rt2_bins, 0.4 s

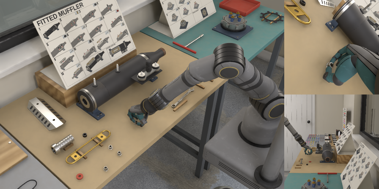R 471 227 819, 0 0 -100, 100 0 0, 5, tips 15 25 91, 15 49 92, 5 37 58. Base. Camera -209 931 1828, 51 -55 -66, -74 -68 0

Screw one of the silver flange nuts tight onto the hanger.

0 128 127 133 128 128 128 255 128 125 129 128 129 129 128 128 126 128 128 128
